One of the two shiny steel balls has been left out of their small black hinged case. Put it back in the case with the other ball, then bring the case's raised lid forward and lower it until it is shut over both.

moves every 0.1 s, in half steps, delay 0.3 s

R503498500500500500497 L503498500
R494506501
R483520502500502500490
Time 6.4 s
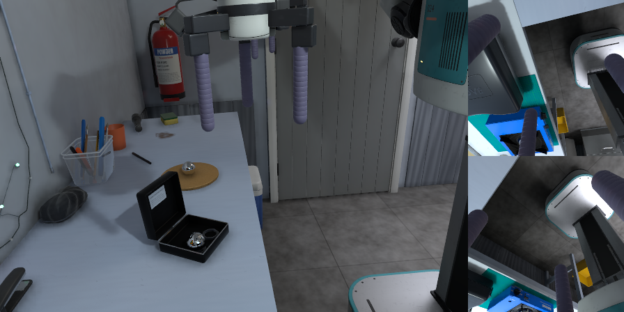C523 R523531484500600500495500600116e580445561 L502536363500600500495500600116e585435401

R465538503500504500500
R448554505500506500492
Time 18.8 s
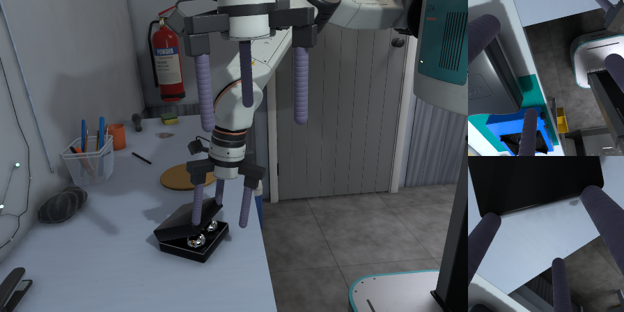C523 R483599401481598499492500600090e546503480 L502536362500600500495500600116e585435401

R510508500501500496500
R507506500
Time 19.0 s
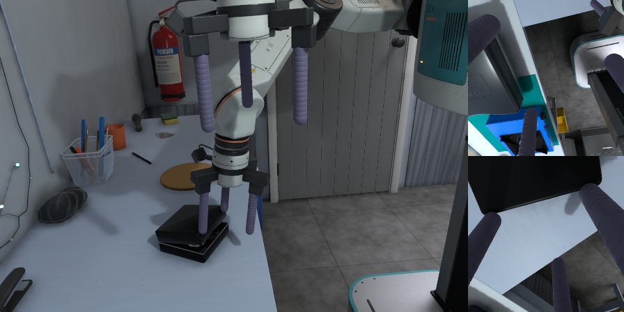C523 R487604400487599500492499600090e547506478 L502536362500600500495500600116e585435401

R504502501
R503500502
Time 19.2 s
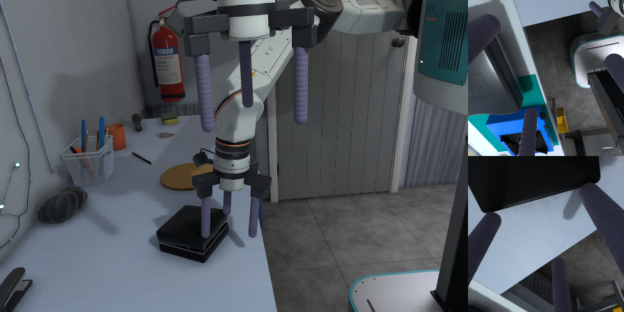C523 R488605399489599499492500600090e547508477 L502536362500600500495500600116e585435401

hold
R502500504
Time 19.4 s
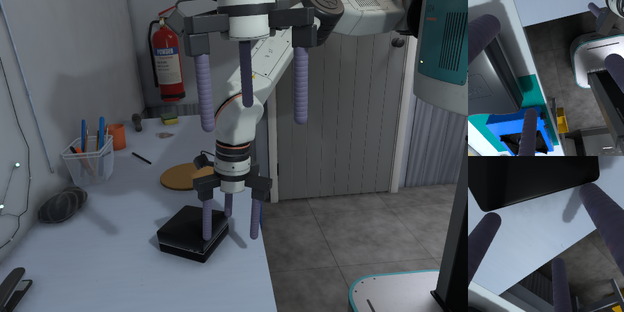C523 R488606399489599500492499600090e548509476 L502536362500600500495500600116e585435401

hold
R503500502
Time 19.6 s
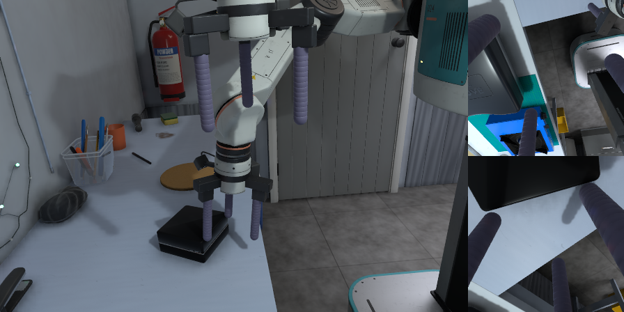C523 R488606399489599500492499600090e548509476 L502536362500600500495500600116e585435401

hold
hold
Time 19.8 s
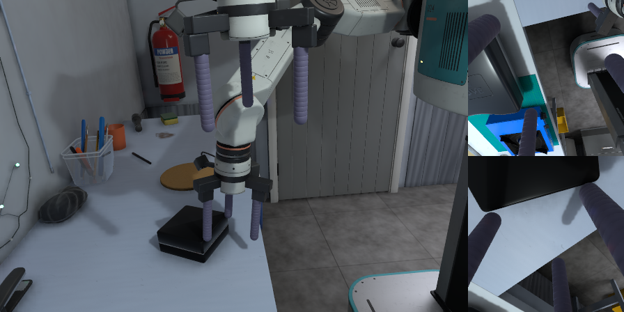C523 R488606399489599500492499600090e548509476 L502536363500600500495500600116e585435401

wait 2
R500498503
hold
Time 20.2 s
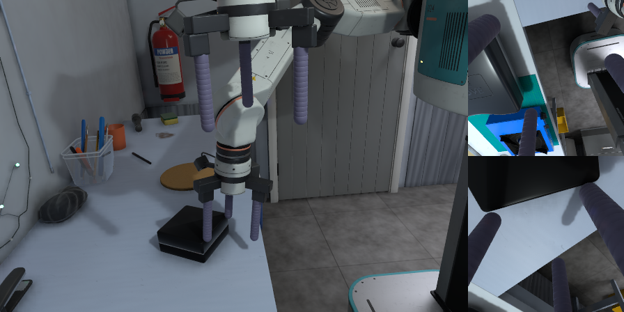C523 R488607399489599500492499600090e548509476 L502536362500600500495500600116e585435401

hold
hold
R503484502
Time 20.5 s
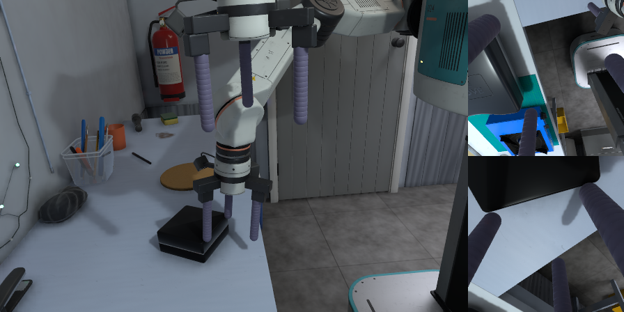C523 R488607399489599500492499600090e548510476 L502536362500600500495500600116e585435401

R503466502498500499503
R505446506
R511432509500500500513
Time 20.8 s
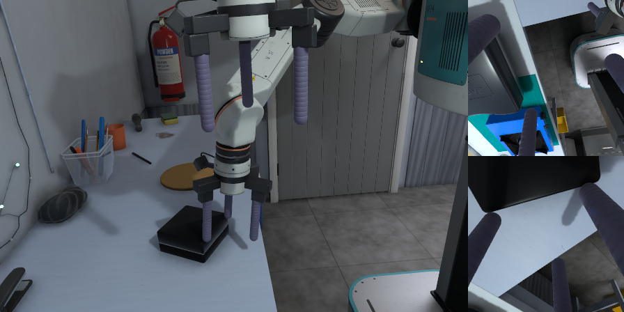C523 R488607399489599500492499600090e548510476 L502536362500600500495500600116e585435401

R518420516
R524418524500500500509
